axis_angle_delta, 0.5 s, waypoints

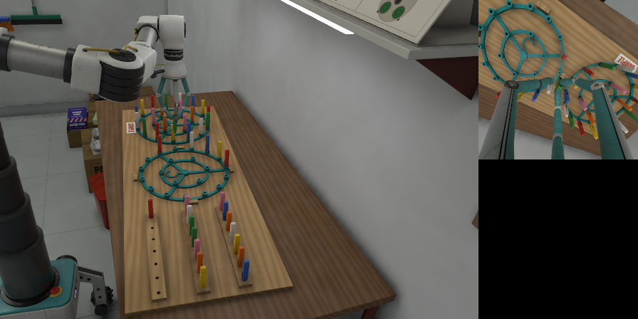R 551 91 154, 0 -1 -100, -1 100 -1, 16, tips 0 -21 200, 11 4 199, -10 4 199. Base. Camera 436 -1111 769, 24 81 -54, 97 -24 7

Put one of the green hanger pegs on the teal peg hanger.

position: 0.0 0.1 -6.1; rotation: -0.93 -0.03 0.36 1.4; gripper: 0.1; thumb: 0.0 0.0 0.0; index: -0.7 -0.1 -0.2; middle: 0.7 -0.1 -0.2
base: 0.0 0.0 0.0
